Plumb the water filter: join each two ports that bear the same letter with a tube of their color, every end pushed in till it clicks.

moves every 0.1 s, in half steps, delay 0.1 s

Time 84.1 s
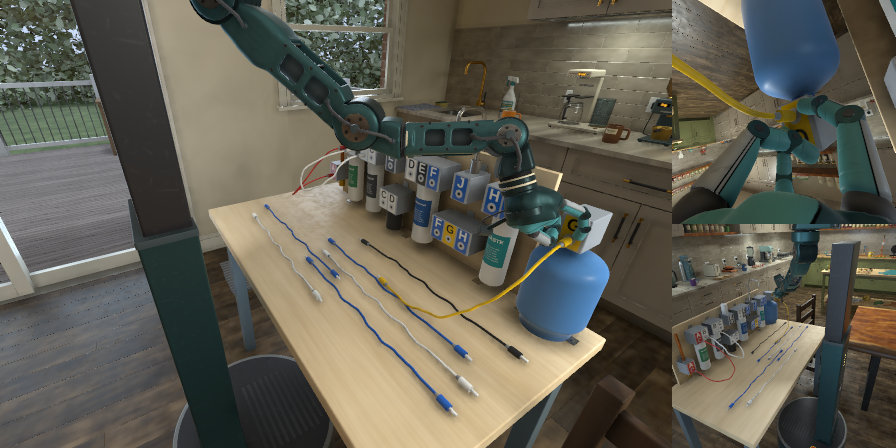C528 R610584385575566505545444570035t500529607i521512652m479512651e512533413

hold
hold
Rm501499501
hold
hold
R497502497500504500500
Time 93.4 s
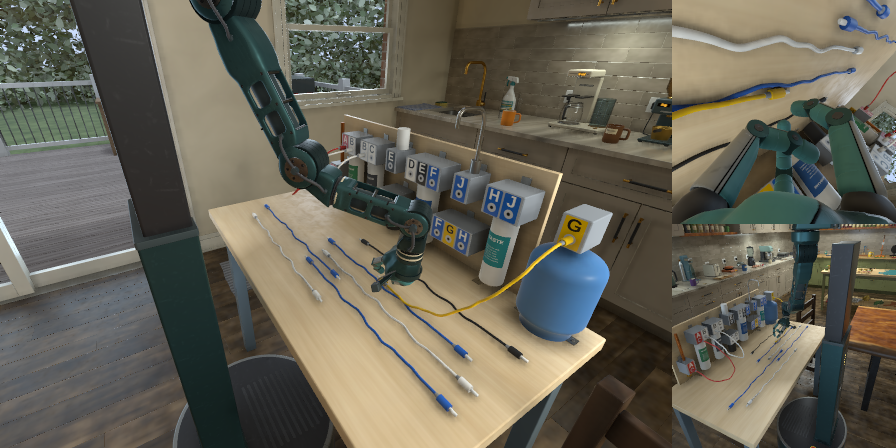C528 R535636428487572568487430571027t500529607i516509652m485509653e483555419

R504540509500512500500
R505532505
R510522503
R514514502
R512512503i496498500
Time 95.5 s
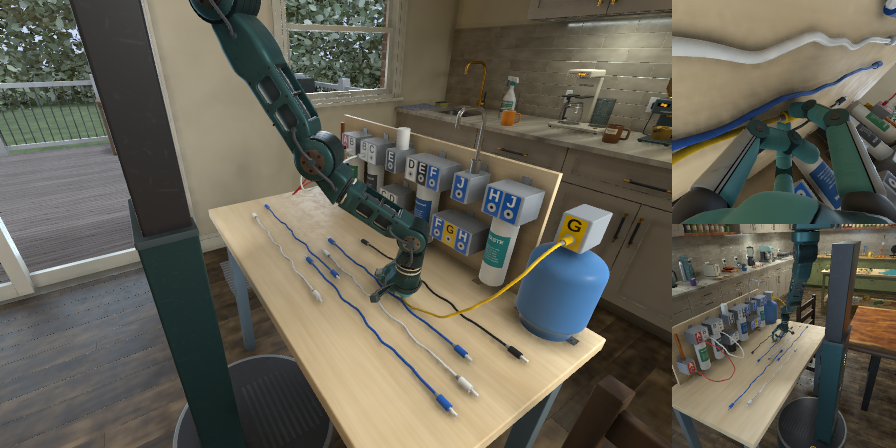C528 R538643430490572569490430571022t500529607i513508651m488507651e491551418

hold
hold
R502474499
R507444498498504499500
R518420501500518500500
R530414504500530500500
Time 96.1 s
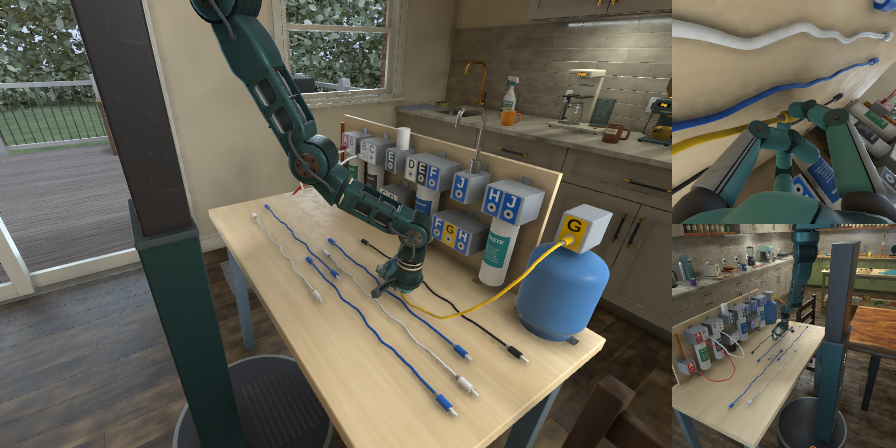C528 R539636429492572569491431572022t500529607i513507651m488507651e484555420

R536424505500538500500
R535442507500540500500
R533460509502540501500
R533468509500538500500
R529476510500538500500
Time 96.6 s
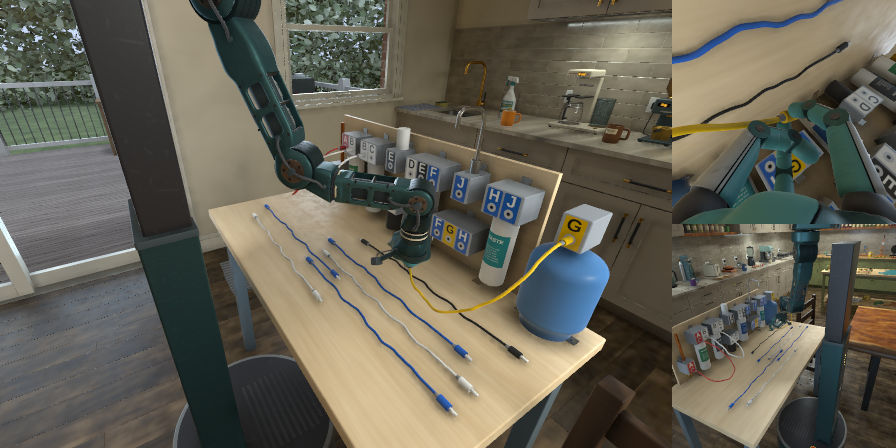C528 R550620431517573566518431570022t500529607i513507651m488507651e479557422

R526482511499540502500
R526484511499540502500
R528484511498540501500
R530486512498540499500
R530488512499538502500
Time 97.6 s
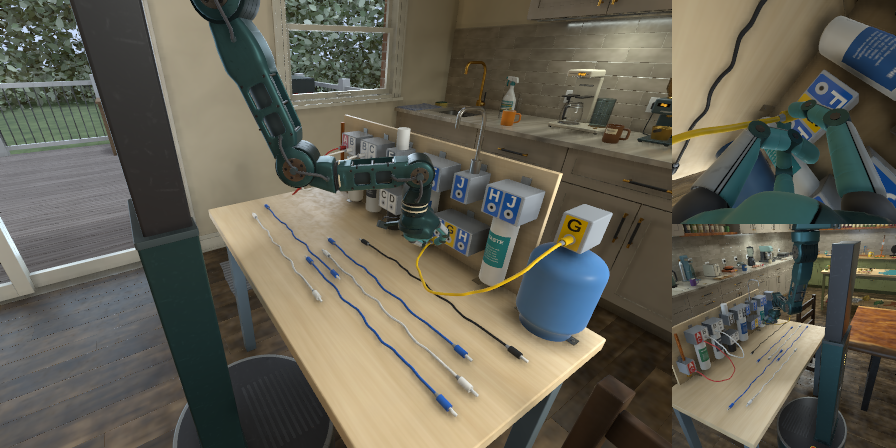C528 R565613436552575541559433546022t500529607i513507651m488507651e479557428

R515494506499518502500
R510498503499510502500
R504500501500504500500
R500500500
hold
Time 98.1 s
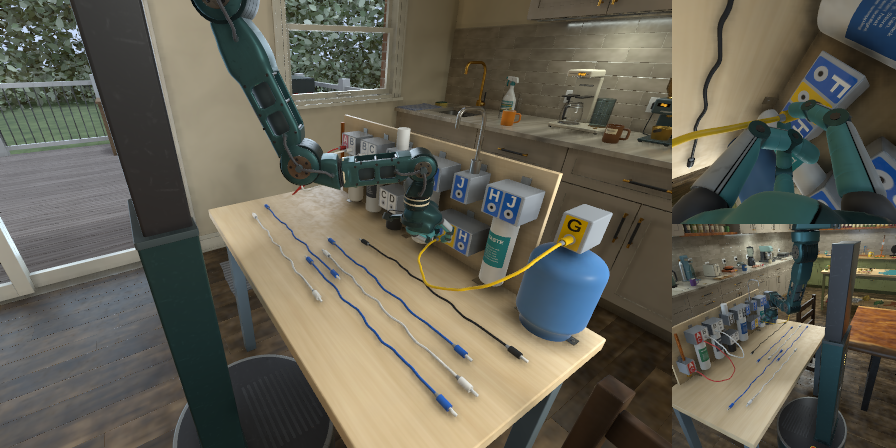C528 R568612437556575535564434539022t500529607i513507651m488507651e480557428

hold
R500508506500504500500
R499516512501508498500
R500524516501508496500
R499526518501508496500
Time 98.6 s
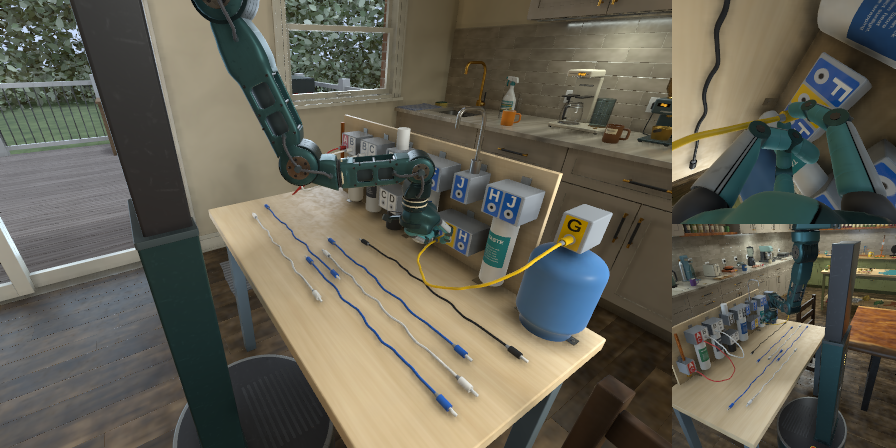C528 R568615439559574533565433536022t500529607i513507651m488507651e479557429

R502522517503508497500
R505516514502506499500
R508508510
R511502507
R511500505
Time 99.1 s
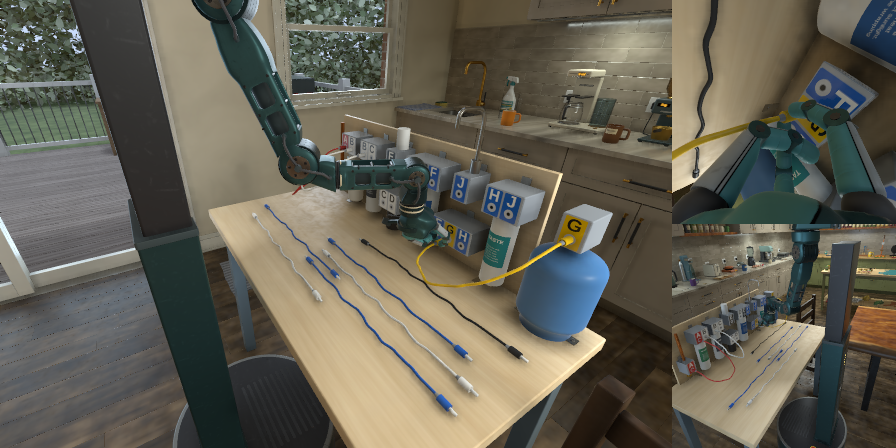C528 R569619443561573531565432533022t500529607i513507651m488507651e480557430

R511500505
R511500507
R512500509
R518500511
R523498514
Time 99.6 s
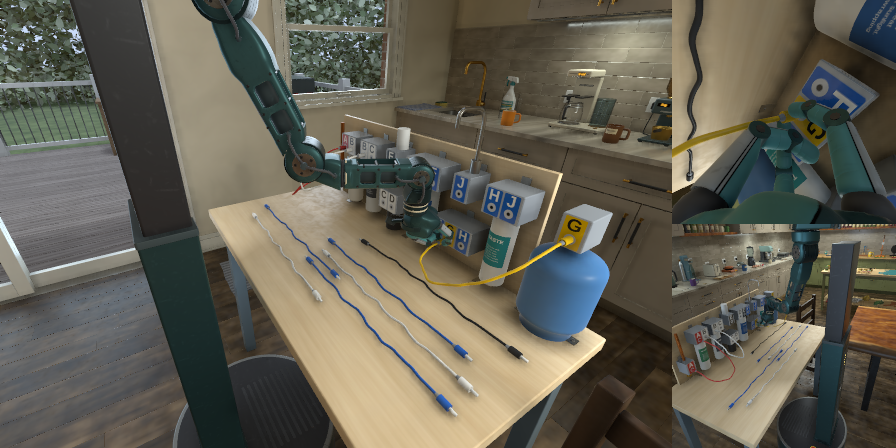C528 R572619444561573531566432533022t500529607i513507651m488507650e483556431

R528498518
R530498518
R529496516
R526498513
R513502505
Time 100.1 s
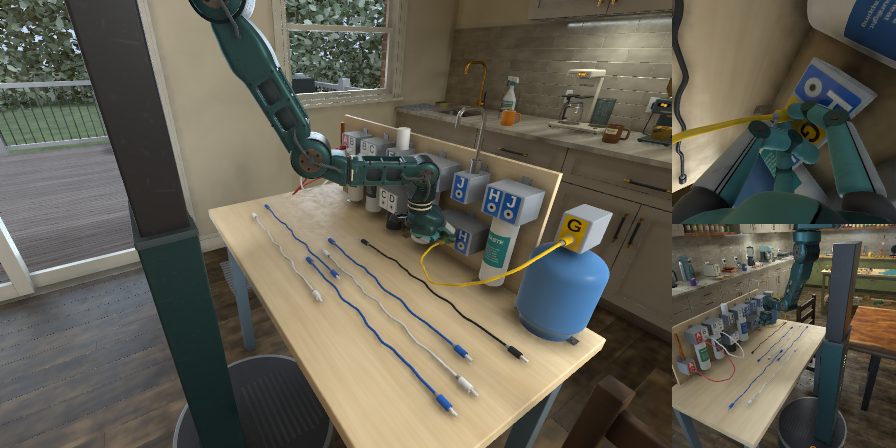C528 R574619446560573531566432533021t500529607i512507650m488507650e487554432

R506502500
R501502496
R495502495
hold
R497502497500502500500
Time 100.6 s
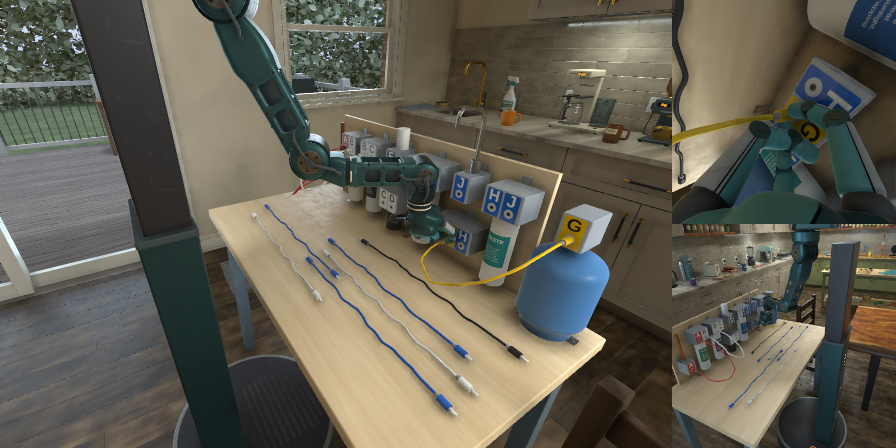C528 R574618446561573532565431533021t500529607i512507651m488507650e485555431

R497502497
hold
Ri499499498m500500498
Ri511506500m487507499
Ri512507498m488507498
Ri513507498m487507498
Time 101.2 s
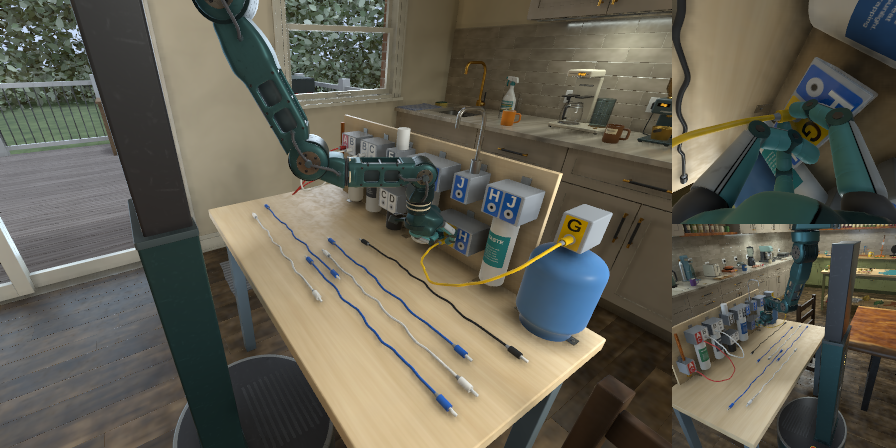C528 R574619445561573531565431532032t500529607i519511650m481511649e484555431

Ri503502501m498501502
Ri496498503m504498503
Ri493496503m507496504
hold
hold
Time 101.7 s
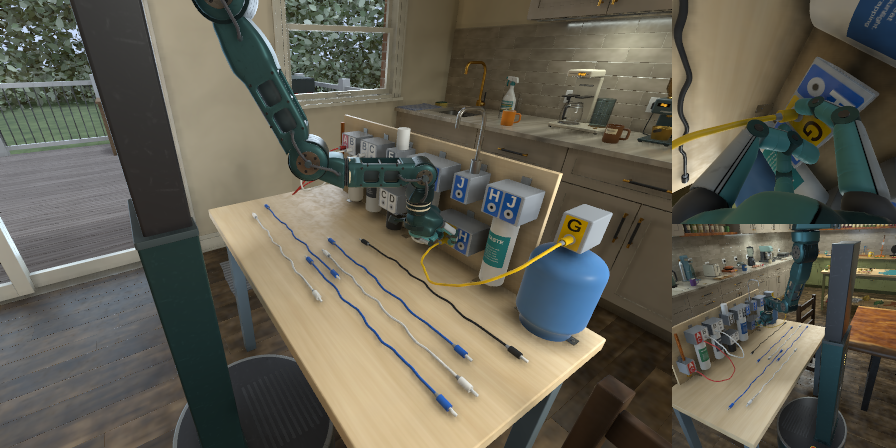C528 R574619445561573531565431532031t500529607i518510652m482511652e484555431

hold
R499502498500494500500
R497504495500490500500
R497504495500488500500
R499504498500490500500
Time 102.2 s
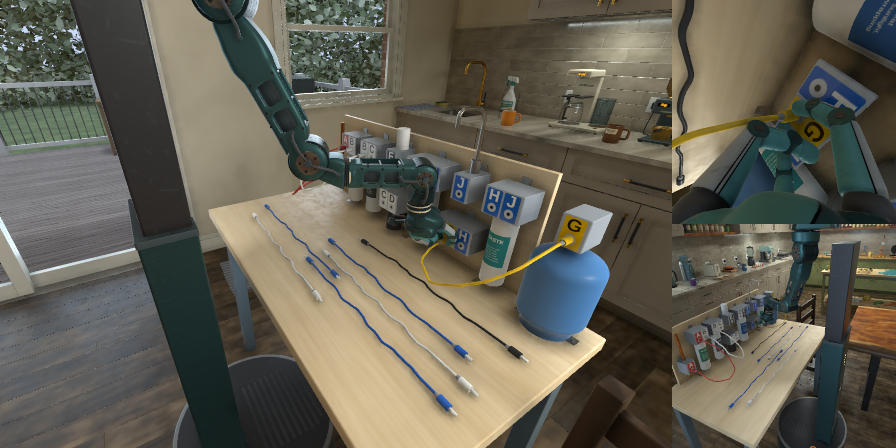C528 R573619445559573534563431536030t500529607i517510652m483510652e485555431

hold
R498502499
hold
hold
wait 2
Ri482490493m518490493
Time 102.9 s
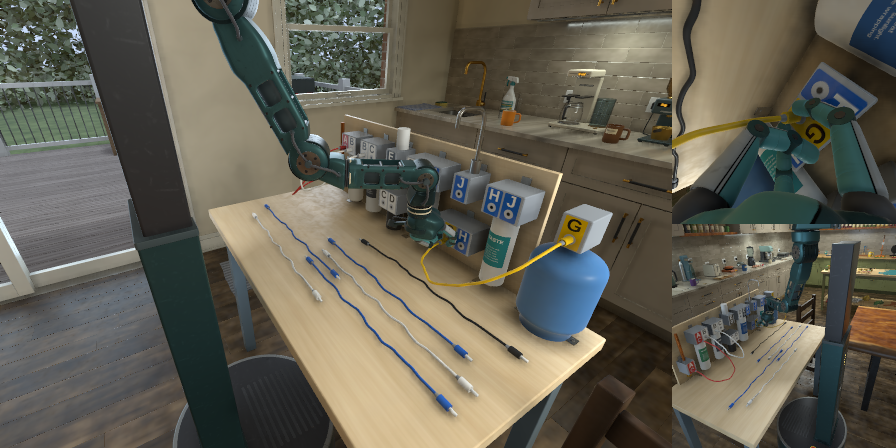C528 R573620444559573536562431537030t500529607i517510652m483510652e485555430

Ri479488490m521488490
Ri479488489m520489490
Ri477487484m523487484
Rm523487483
hold
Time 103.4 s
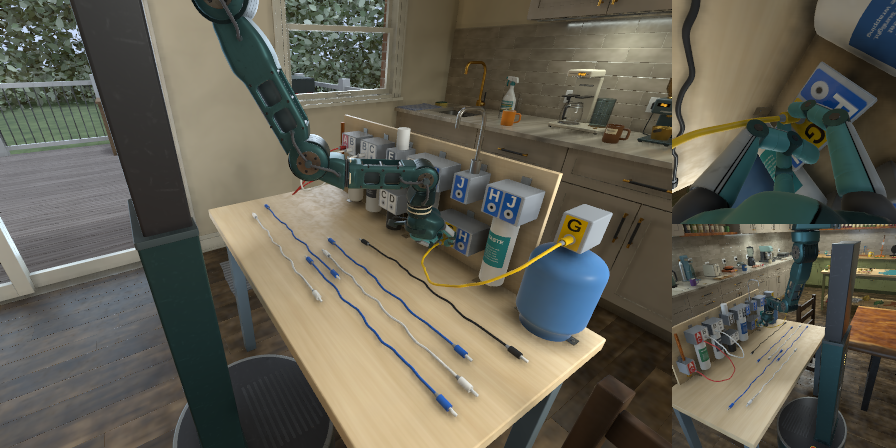C528 R573620445559573536562431537022t500529607i513507651m488507651e485555431

hold
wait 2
R505498503
R511496507
R516496508
R522496512
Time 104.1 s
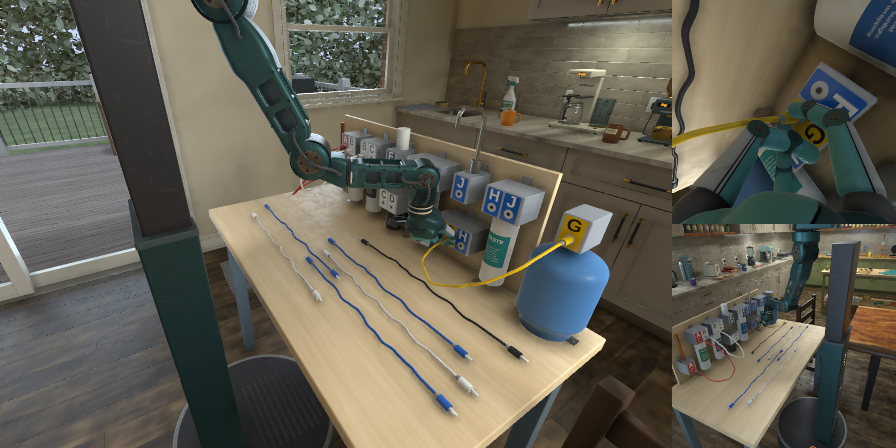C528 R573620445558573535563432537022t500529607i512507651m488507651e486554431

R527496515
R531496516
R531494516
R529492516
R526494517
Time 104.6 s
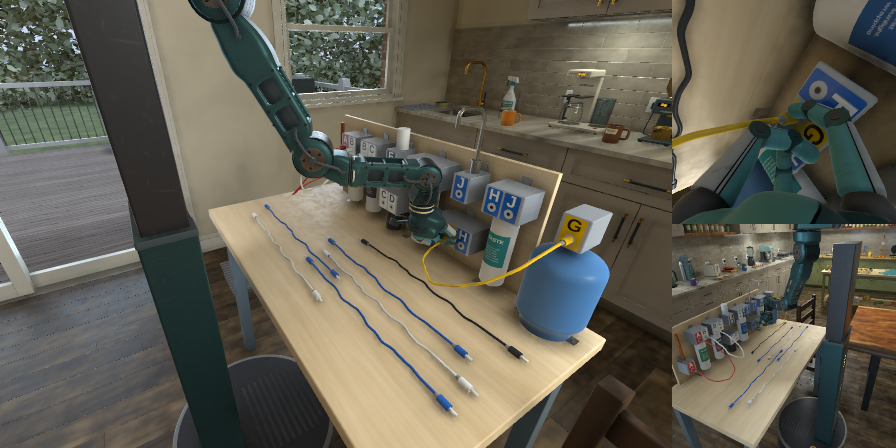C528 R575620446558574535563432537022t500529607i512507650m488507650e488553431

R519498513
R519500513
R522502512
R523500508
R525498509
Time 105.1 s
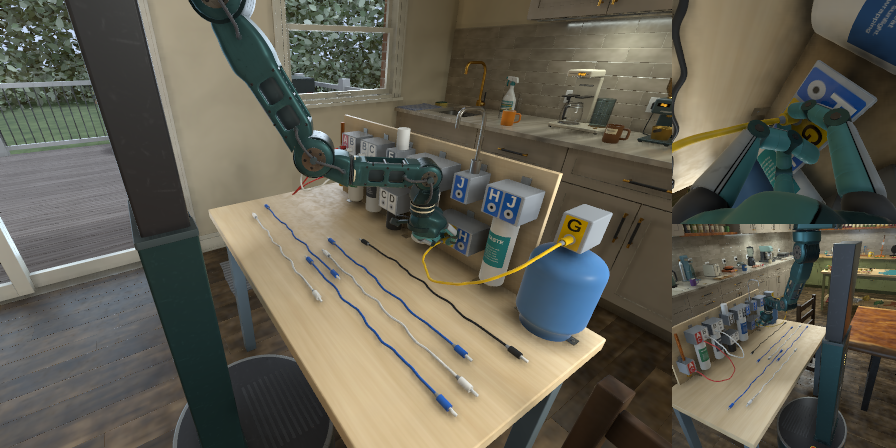C528 R575620446558573535563432537022t500529607i513507650m488507650e489553431

R524498510
R520498511
R514498508
R509498504
R502498501
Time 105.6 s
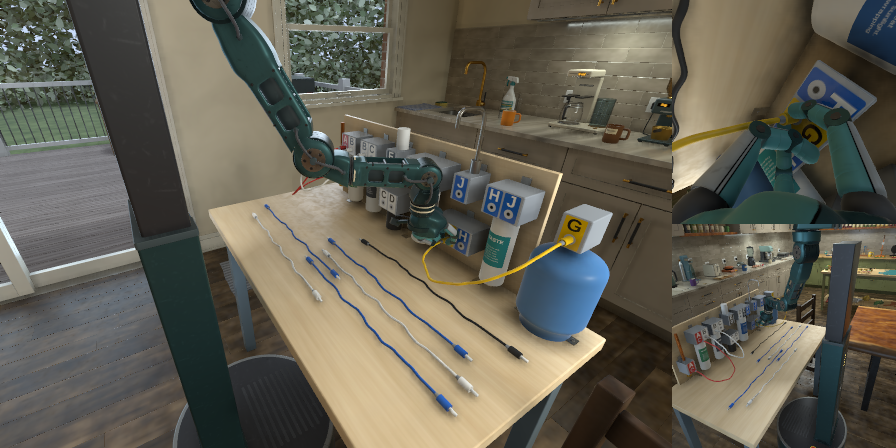C528 R574620446558573536563432537022t500529607i513507650m488507650e488554431

R497498497
R497498497
hold
hold
hold
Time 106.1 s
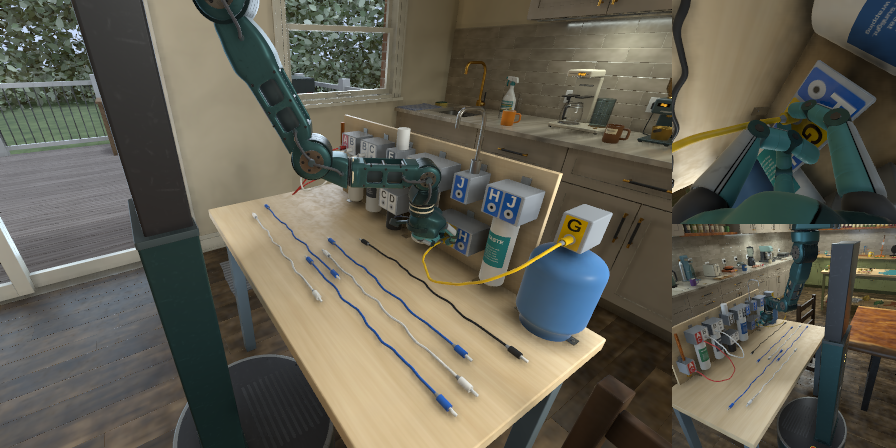C528 R574619445558573536562431537022t500529607i513507651m488507650e486554431

Ri495497497m505497497
Ri507504500m493504500
Ri510506499m490506499
Ri510506498m490506498
Ri503502500m497502500
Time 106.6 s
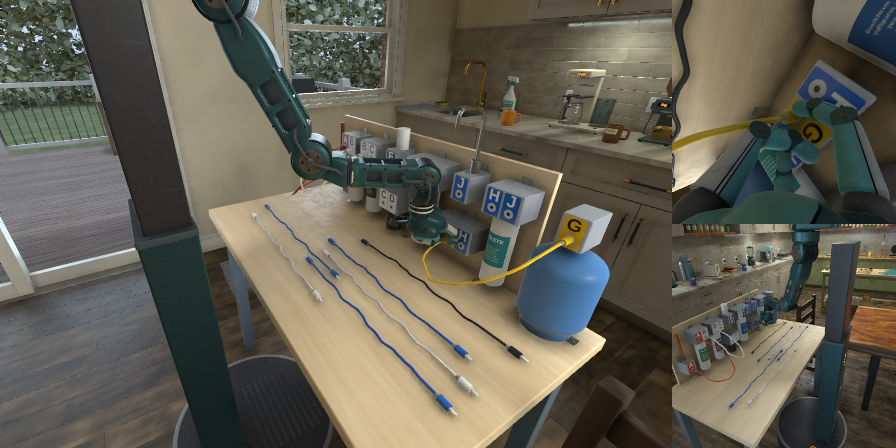C528 R574619445559573536562431537034t500529607i521512650m480512649e486554431

Ri497498502m503498502
Ri494496503m506497503
Ri494497502
hold
hold
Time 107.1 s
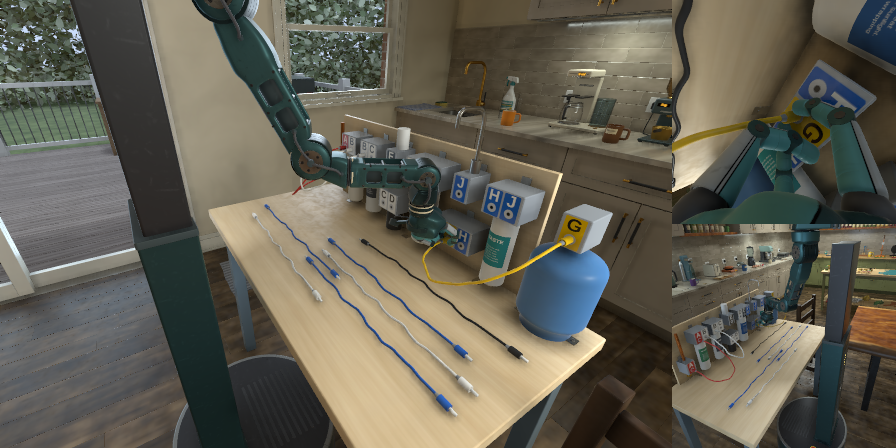C528 R574619445559573536562431537028t500529607i516509653m484509652e486554431

hold
R489472495500498500500
R475446491500496500500
R457432497500484500500
R444436508500472500500
R442452516501464498500
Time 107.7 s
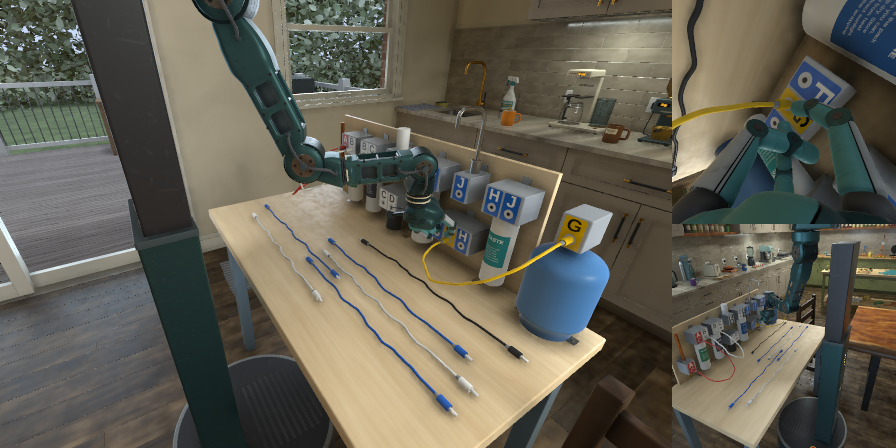C528 R568609444556573540560431542027t500529607i516509653m484509652e479557430

R447472521501460498500
R454492525500458500500
R458502524500458500500
R462508525500460500500
R462512525500460500500
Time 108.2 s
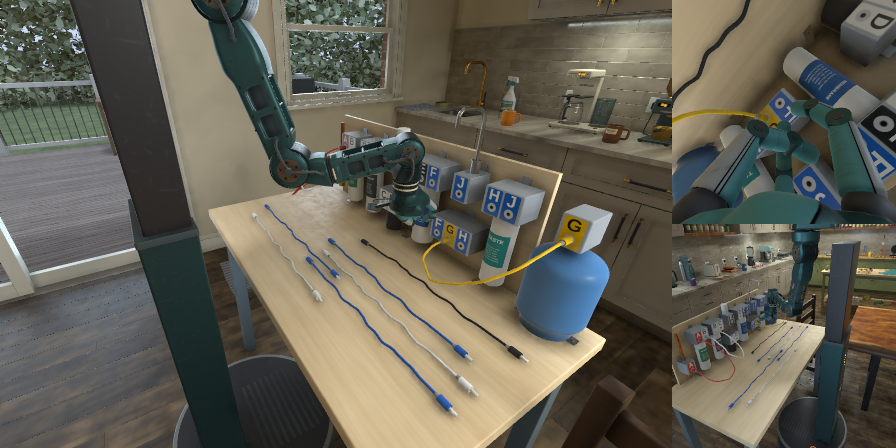C528 R555604451539572557541431560027t500529607i516509653m484509652e473559430

R462516527500460500500
R459520529500460500500
R457522530500460500500
R455524532500460500500
R448526534502460501500
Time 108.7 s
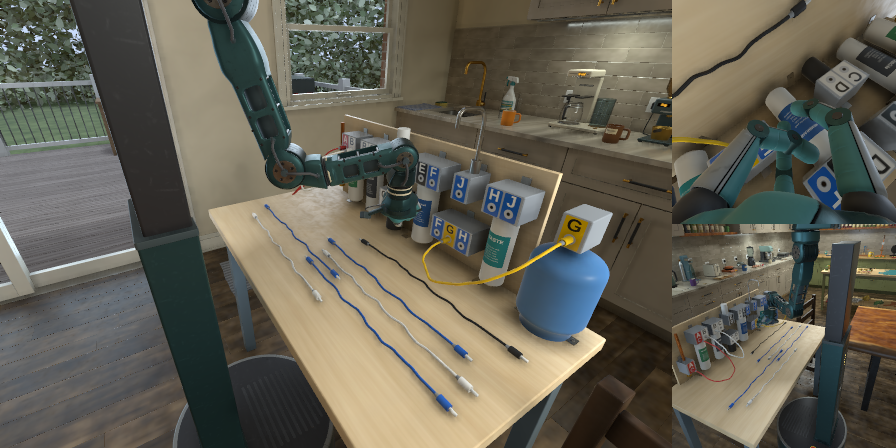C528 R543609458517573567517431571027t500529607i516509653m484509652e471560431

R443528535502460501500
R437532537500460500500
R432534538500460500500
R425536540500462500500
R423538542500462500500
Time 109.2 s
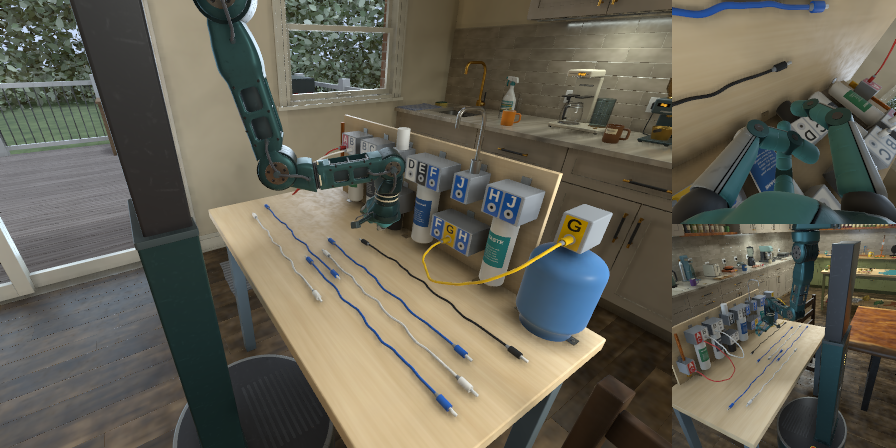C528 R527617467492572569491431572027t500529607i516509653m484509652e463562433

R423540542500460500500
R423538542500460500500
R428536539502464501500
R437532535502468501500
R452524527500474500500
